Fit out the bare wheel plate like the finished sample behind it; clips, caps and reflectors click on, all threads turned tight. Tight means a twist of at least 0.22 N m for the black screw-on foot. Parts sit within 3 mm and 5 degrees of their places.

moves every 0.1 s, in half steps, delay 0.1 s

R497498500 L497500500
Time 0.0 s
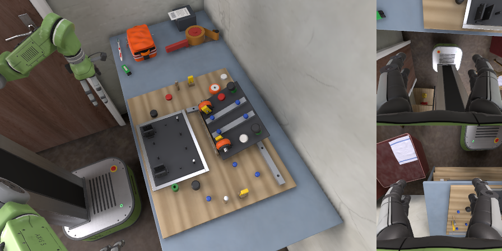C562 R443658230500600500466500594126t518426647i518574647m482574647r482426647e380618269 L399658382500600500534500406126t518574647i518426647m482426647r482574647e326621375

B503496500
B509487500
R500500500 L500498500 B519474500
B527462500
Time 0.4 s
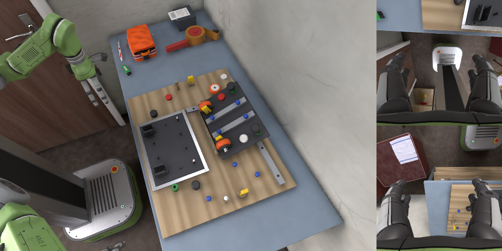C562 R445657229500600500466501594126t518426647i518574647m482574647r482426647e382618267 L400658381500600500534500406126t518574647i518426647m482426647r482574647e328621374

B533454500
B534451500
B533453500
L495500504 B528460500
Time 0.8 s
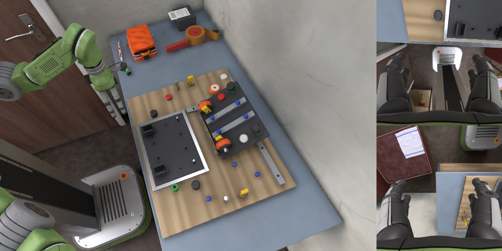C562 R465659214500600500466500594126t518426647i518574647m482574647r482426647e400618255 L421658367499600500534500406126t518574647i518426647m482426647r482574647e346621362

B520472500
B511485500
hold
hold
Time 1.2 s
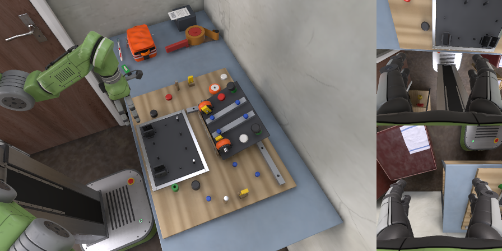C562 R476659207499600500466500594126t518426647i518574647m482574647r482426647e412618247 L432658359499600500534501406126t518574647i518426647m482426647r482574647e358621353

hold
hold
hold
hold
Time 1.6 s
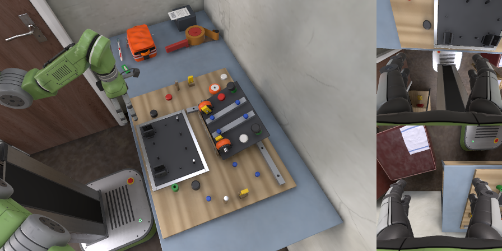C562 R474658208500600500466500594126t518426647i518574647m482574647r482426647e412618247 L430658361500600500534500406126t518574647i518426647m482426647r482574647e358621353

hold
hold
hold
R528502518491464495500t500503500i500497500m500497500r500503500 L531514518508524488500t500497500i500503500m500503500r500496500
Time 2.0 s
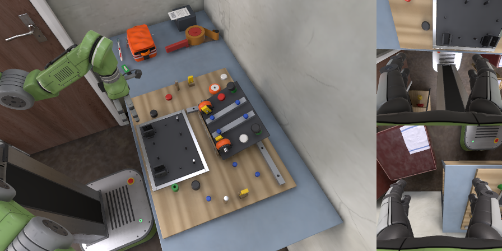C562 R475659208500600500466500594126t518426647i518574647m482574647r482426647e412618246 L431658360500600500534500406126t518574647i518426647m482426647r482574647e358621353

R568510535483430488500t500509500i500491500m500491500r500509500 L570528530518546477500t500491500i500509500m500509500r500491500
R597512547476412484500t500512500i500488500m500488500r500512500 L601530530520554468500t500488500i500512500m500512500r500488500
R606510552476412478500t500510500i500489500m500489500r500511500 L613522523518550462500t500490500i500511500m500511500r500489500
R615502560475416474500t500507500i500489500m500489500r500511500 L619506515514544454500t500493500i500511500m500511500r500489500
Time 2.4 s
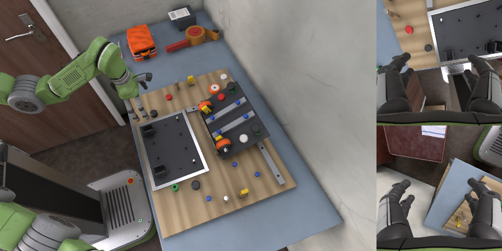C562 R489660214510599490428514568110t518437647i518563647m482563647r482437647e415622249 L446663365516598508507507400110t518563647i518437647m482437647r482563647e363628353

R620494566474418469500t500505500i500489500m500489500r500511500 L618492513513536450500t500495500i500511500m500511500r500489500
R622484565472424466500t500505500i500489500m500489500r500511500 L602478538526524453500t500495500i500511500m500511500r500489500
R620476556466430466500t500506500i500489500m500489500r500511500 L585470567538514458500t500494500i500511500m500511500r500489500
R616466536455438468500t500508500i500489500m500489500r500511500 L575458581545508460500t500492500i500511500m500511500r500489500
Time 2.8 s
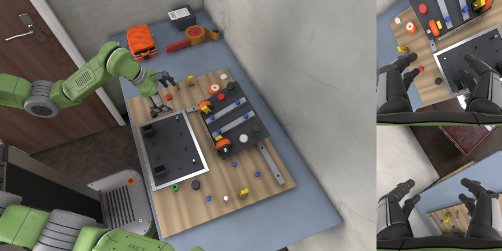C562 R515659226536592484409538516089t518445647i518550647m482550647r482450647e421626252 L469661371547587515489523403090t518556647i518450647m482450647r482550647e369636354

R609456518445446468500t500508500i500489500m500489500r500511500 L572448580546506462500t500492500i500511500m500511500r500489500
R604444512439450468500t500509500i500489500m500489500r500511500 L567436574549508462500t500491500i500512500m500512500r500488500
R602434516436452467500t500509500i500488500m500488500r500512500 L562426568549508462500t500491500i500512500m500512500r500488500
R597426526436454467500t500509500i500494500m500494500r500506500 L551420561551508465500t500491500i500510500m500510500r500494500
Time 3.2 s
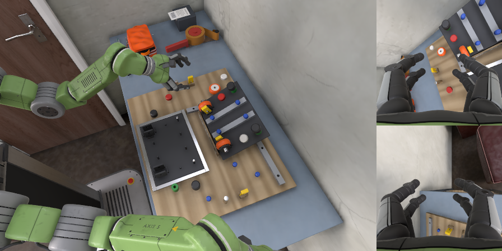C562 R541648230564570469425551459062t518457647i518535647m482535647r482465647e428628256 L486648389570561538494558418062t518543647i518466647m482466647r482534647e372640355

R589418532435458469500t500510500i500494500m500494500r500506500 L542416559552506469500t500491500i500505500m500505500r500494500
R576412525429464471500t500512500r500504500 L527414558558504475500t500488500i500503500m500503500
R562406518424470475500t500505499i500490498m500490498r500510498 L518412556561502480500t500495499i500509498m500509498r500491498
R548404514421476477500t500519494i500470489m500470489r500530489 L512412545565502485500t500481494i500530489m500530489r500470489
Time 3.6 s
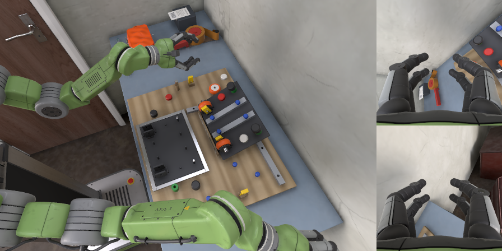C562 R558630235584540462448532421043t518469647i518528647m482528647r482473647e432628259 L494631401580530553504584446043t518531647i518473647m482473647r482528647e373641356

R540404516418478480500t500504499i500496499m500496499r500504499 L510412534565504487500t500497500i500499500m500499500r500501500
R534406529417480481500t500499501i500509502m500509502r500491502 L509414521566506492500
R529408541416480484500 L512414511567506493500
R525414555416478484500r500491502 L513422497566508495500r500506501
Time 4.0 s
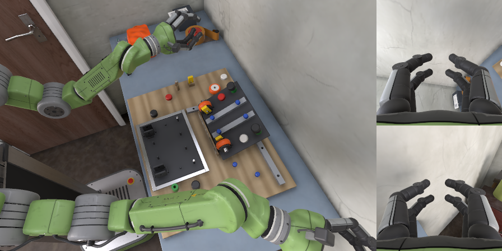C562 R566613239591510460461493408033t518474646i518523645m482523645r482478645e434628261 L496614405582502557508598483036t518527646i518476646m482476646r482524646e374642356

R524420569416476487500 L516428484566512497500
R521430584418474485500 L518438472565516500500
R517442595419474487500 L519446463565518503500
R509460602421474490500 L519462458563520507500
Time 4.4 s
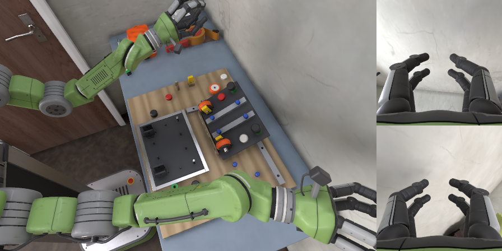C562 R571597254596483479473445421039t518472646i518528646m482528646r482472647e436627263 L501600401587478544510595528040t518528647i518472647m482472647r482528646e375641357

R505468600424474490500 L518474456560520510500
R498482567448482494500 L508486470539514506500
R496492527 L499494483517508502500
R497498503497496500500
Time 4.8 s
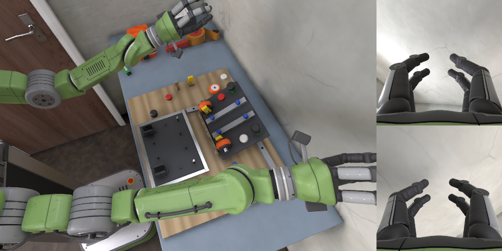C562 R573591271597474502479417449040t518472646i518528646m482528646r482472647e436621264 L504595393592470525511581558040t518528647i518472647m482472647r482528646e373627357

hold
hold
R497498500
hold
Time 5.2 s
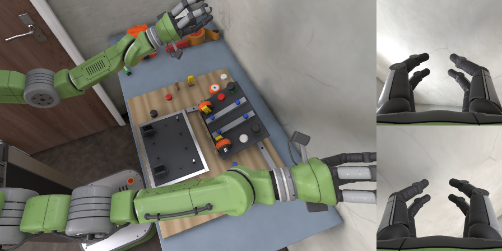C562 R573592271597474503479417449040t518472646i518528646m482528646r482472647e436621264 L504595393592470524511580558040t518528647i518472647m482472647r482528646e373627357

R494496499 L496498501
R493494501 L496498501
R494496499 L496498501
hold
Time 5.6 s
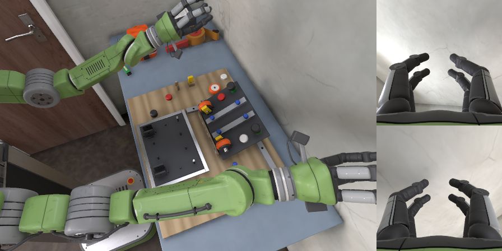C562 R573591271597474503479417448040t518472646i518528646m482528646r482472647e436620264 L504595393592470524511581558040t518528647i518472647m482472647r482528646e373627357

hold
R497496500
R496496508492498499500 L500500497504500502500
R495500544466490497500 L506504482525506508500
R493502579439480496500e500482503 L512510464547514516500e501440504
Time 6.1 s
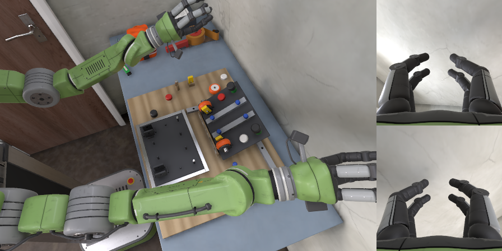C562 R573591272597474505480415452040t518472646i518528646m482528646r482472647e436620264 L505595393593470523510579560040t518528647i518472647m482472647r482528646e373626357

R490512597425476495500 L514522457558520522500e505456506
R488530604414472496500e508506504 L516536460557520528500e511482509
R483552595412472498500 L514554473555518532500e511492509
R480554579418472495500 L510564481554516533500e512496511
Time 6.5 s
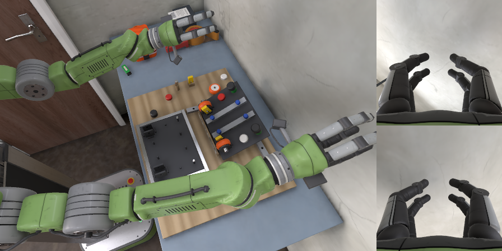C562 R571595292593481532481402497040t518472646i518528646m482528646r482472647e436618264 L508601384598480501509552585040t518528647i518472647m482472647r482528646e373618358

R474566566418472498500 L502572490552516537500e512500511
R470574554416472500500 L494580499550516539500e513504513
R464580535418472501500 L486584514547512541500e513510513
R463590521419472503500e503496497 L481586527546510542500e514516514
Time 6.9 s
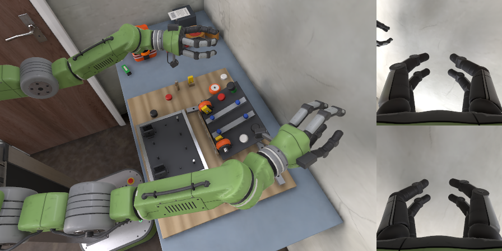C562 R565613306583510555475419553040t518472646i518528646m482528646r482472647e437617264 L508620383598512487510517598040t518528647i518472647m482472647r482528646e375619361

R462592501421474506500 L474586537543508545500
R462594485423474507500 L467584548540506548500
R458594465422474510500 L458582559538504549500
R454590448422476513500 L450578565538502549500
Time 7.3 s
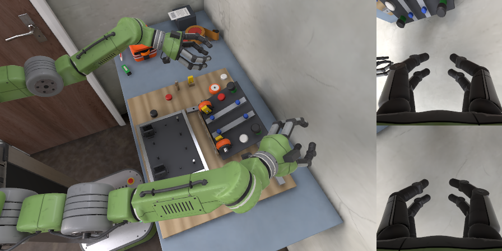C562 R557633304572545554465456583040t518472646i518528646m482528646r482472647e436617264 L502639393589546491514492599040t518528647i518472647m482472647r482528646e378619363

R451584426423478514500 L440572571534498550500
R447578414426478517500e488438495 L432564575531498550500e518528519
R426566421435468523500e485444492 L425554563520504549500
R402554439448456528500e482474491 L421546545507510549500e512508514
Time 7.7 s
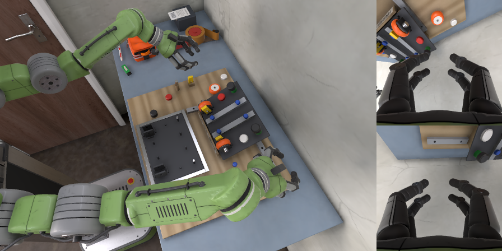C562 R548649289559572536455492589040t518472646i518528646m482528646r482472647e434613263 L490652406571570503518477596040t518528647i518472647m482472647r482528646e379619366

R381542448459442532500e481510487 L414534528494520549500e513492515
R371526451469432531500e482518484 L410520520489528549500e525476539
R368512438473424527500e481524480 L402502527487534547500e527458545
R373504426474424522500e493516488 L402492535489538543500e524448548
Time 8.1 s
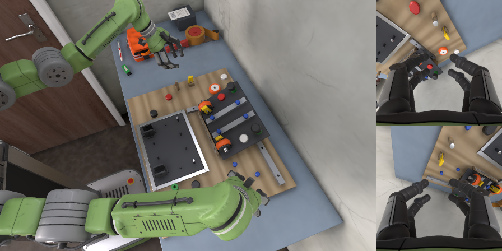C562 R523657278529590532423502564040t518472646i518528646m482528646r482472647e429612260 L472659412544590492538489592040t518528647i518472647m482472647r482528646e382619371

R414500444482446515500e487508487 L431490526493528529500e516468531
R462498477
L496500498
hold
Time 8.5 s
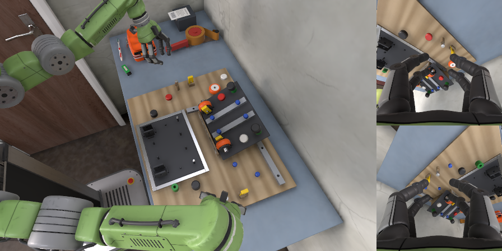C562 R508657269512595528407501537040t518472646i518528646m482528646r482472647e425614257 L460658417526595484552500585040t518528647i518472647m482472647r482528646e386612378

hold
hold
hold
hold
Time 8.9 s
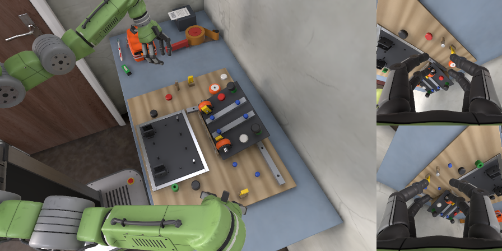C562 R508657269512595528407500537040t518472646i518528646m482528646r482472647e426614257 L460658416526595484553500585040t518528647i518472647m482472647r482528646e386612378

hold
hold
R499500498 L500500497
R500502500 L500500497
L500500497
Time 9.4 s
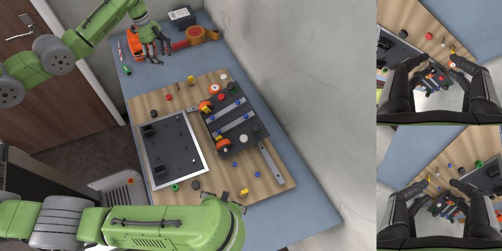C562 R508658269512595528407500537040t518472646i518528646m482528646r482472647e426614257 L461658416526595484553500585040t518528647i518472647m482472647r482528646e386612378

hold
R499498498
hold
R499502498e503506500 L497502500e503498500
R497514500e503516500 L497516500e503510500
R497532500e500528500 L497532500e503524500
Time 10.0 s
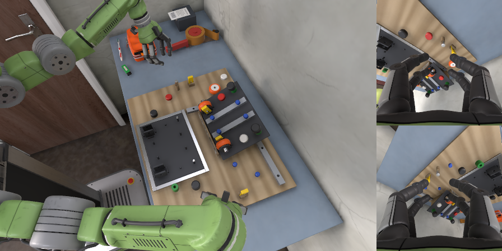C562 R509658269512595528407500537040t518472646i518528646m482528646r482472647e426615257 L461658416526595484553500585040t518528647i518472647m482472647r482528646e386612378

R497538500e500534500 L499540498e500532500
R497532500e500532500 L499532498e503532500
R499528498e500530500 L499528498e503532500
R497528500e503530500 L497528500e503532500
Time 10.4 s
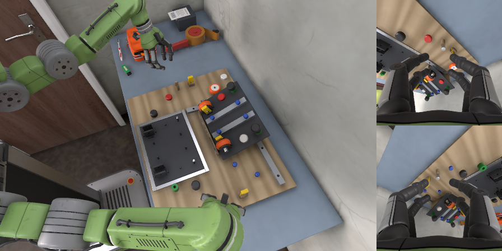C562 R509665269512595528407500537040t518472646i518528646m482528646r482472647e426621257 L461665416526595483553500585040t518528647i518472647m482472647r482528646e386618377

R497524500e503530500 L497524500e504528502
Re506520501 L497512500e504520502
R499502498
hold
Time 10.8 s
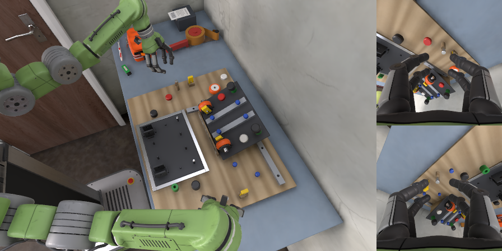C562 R509670269512595528407500537040t518472646i518528646m482528646r482472647e426626257 L461670416526595484553500585040t518528647i518472647m482472647r482528646e386624377

hold
hold
L499500493499474506500t500503500i500497500m500497500r500503500
Re503498500 L503504485497446513500e503508485
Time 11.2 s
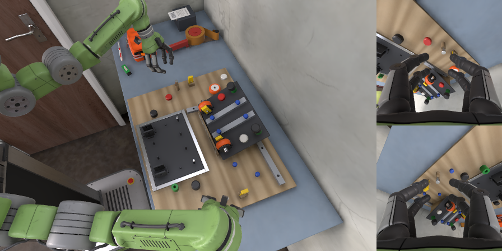C562 R509670269512595528407500537040t518472646i518528646m482528646r482472647e426626257 L461670416526595484552500586041t518528647i518472647m482472647r482528646e386623377

L505520481497428518500e505512481
L506534479497424518500e507510481
L505546478497422518500e509506482
L505554478497422518500
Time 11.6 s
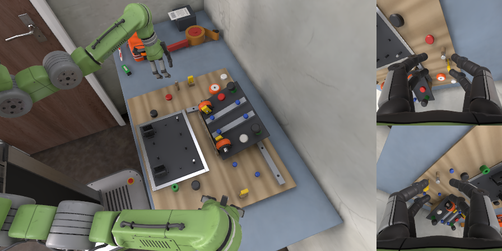C562 R509670269512595528407500537040t518472646i518528646m482528646r482472647e426626257 L462675413520598494504506600046t518531647i518469647m482469647r482530646e386625374

L505558478497424518500
L506558479497424518500
L506560479497424518500
L506562482498428517500
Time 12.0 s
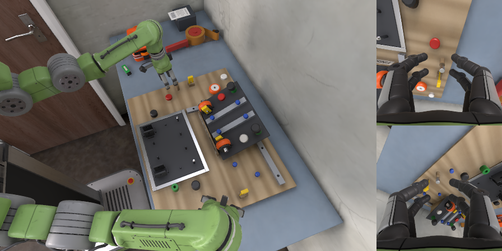C562 R509670269512595528407500537040t518472646i518528646m482528646r482472647e426626257 L463687408508600499451504587046t518531647i518469647m482469647r482530646e389626371

L503558485499448514500
L501546489499470506500
L499526496498486501500
L497508500500496500500
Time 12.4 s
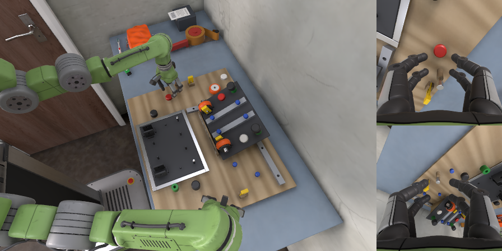C562 R509670269512595528407500537040t518472646i518528646m482528646r482472647e426626257 L464699406500600500425500566046t518531647i518469647m482469647r482530646e395627372

hold
hold
L499498498
hold
hold
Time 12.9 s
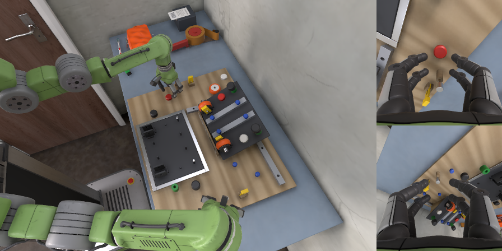C562 R509670269512595528407500537040t518472646i518528646m482528646r482472647e426626257 L464699406500600500425500566046t518531647i518469647m482469647r482530646e395627372

hold
hold
hold
L496498501
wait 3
L497516503t500499500i500501500m500501500r500499500
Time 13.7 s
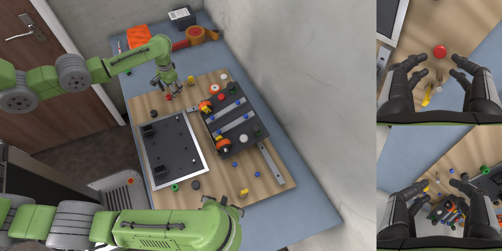C562 R509670269512595528407500537040t518472646i518528646m482528646r482472647e426626257 L463699406500600500425500566046t518531647i518469647m482469647r482530646e394627372

L495532504t500495499i500507499m500507499r500493499
L496538501t500498500i500502500m500502500r500498500
L497528500t500496499i500505499m500505499r500496499
L497516500t500491498i500512497m500512497r500488497
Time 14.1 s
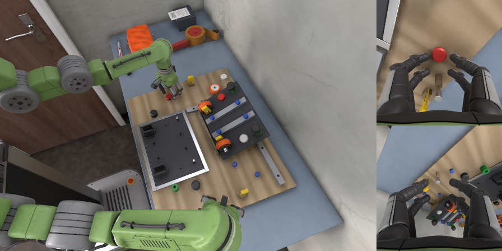C562 R509670269512595528407500537040t518472646i518528646m482528646r482472647e426626257 L463705406500600500425500566039t518528646i518473646m482473646r482527646e395629372

Lt500498500i500503500m500503500r500497500
Lt500502501i500497501m500497501r500503501
Li500497502m500498502r500502502
Li500498501m500503501r500498501
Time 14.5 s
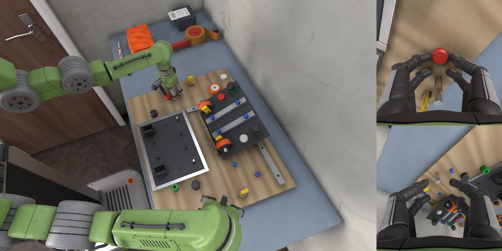C562 R509670269512595528407500537040t518472646i518528646m482528646r482472647e426626257 L463706406500600500425500566034t518526646i518476646m482476646r482524646e395630372

hold
Lm500505500r500496500
Lm500505500r500495500
Lm500505500
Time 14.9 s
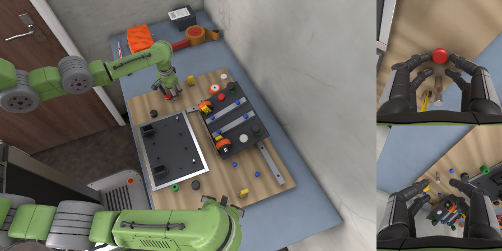C562 R509670269512595528407500537040t518472646i518528646m482528646r482472647e426626257 L463706406500600500425500566035t518526647i518475647m482480647r482520646e395630372

Lm500505500r500495500
Lm500505500r500495500
Lm500505500r500495500
Lm500506500r500495500
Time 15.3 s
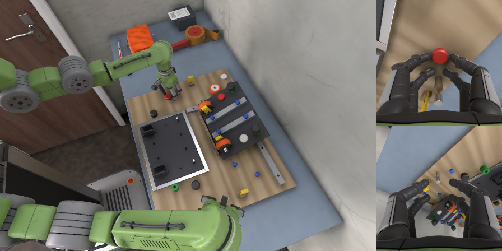C562 R509670269512595528407500537040t518472646i518528646m482528646r482472647e426626257 L463706406500600500425500566036t518526647i518475647m482485647r482514646e395630372

Lm500506500r500495500
Lm500506500r500495500
Lm500506499r500495500
Lm500506499r500495500
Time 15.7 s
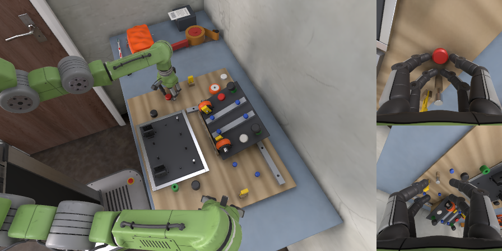C562 R509670269512595528407500537040t518472646i518528646m482528646r482472647e426626257 L463706406500600500425500566036t518526647i518475647m482491647r482509647e395630372

Lt500496499i500506498m500506497r500495498
Lt500490498i500515496m500513494r500488494
Lt500485495i500522492m500520489r500481489
Lt500486495i500520493m500521489r500480489
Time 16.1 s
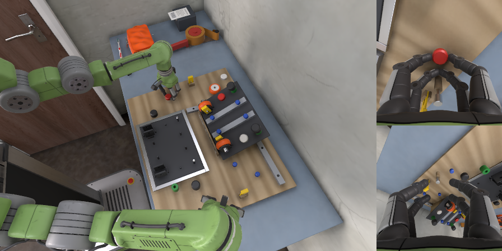C562 R509670269512595528407500537040t518472646i518528646m482528646r482472647e426626257 L463706406500600500425500566028t518523646i518480645m482494646r482506646e395630372

Lt500486495
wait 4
L497490500
L497480500
L499466498
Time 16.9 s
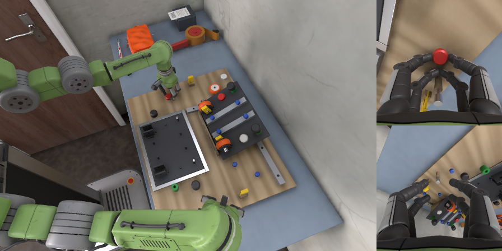C562 R509670269512595528407500537040t518472646i518528646m482528646r482472647e426626257 L463705406500600500425500566026t518522646i518480645m482495646r482505646e395630372

L499462498
L500470500
hold
hold
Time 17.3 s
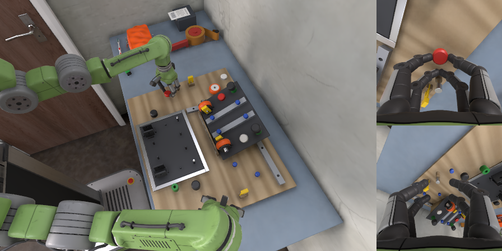C562 R509670269512595528407500537040t518472646i518528646m482528646r482472647e426626257 L463699406500600500425500566026t518522646i518480645m482495646r482505646e394627372

hold
L497478469500512500500
L497460434500526500500
L497458409500536500500
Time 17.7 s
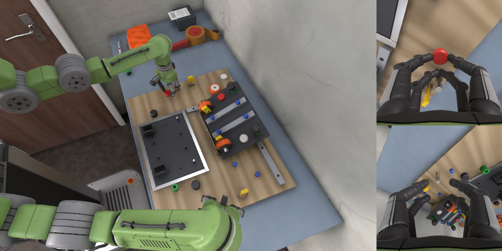C562 R509670269512595528407500537040t518472646i518528646m482528646r482472647e426626257 L463696403500600500429500570026t518522646i518480645m482495646r482505646e392626369

L495472400500538500500
Re503498500 L495484397500536500500e479512463
Re503496500 L498492398497536500500e483520464
L497506403498536501500
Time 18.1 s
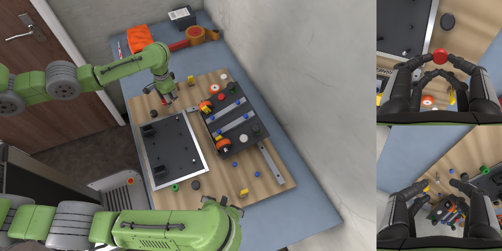C562 R508670269512595528407500537040t518472646i518528646m482528646r482472647e426626257 L463691383501600501448499586026t518522646i518480645m482495646r482505646e387628361

L497518409498534501500
L496532433498524501500
L497538459497514500500
L497536481
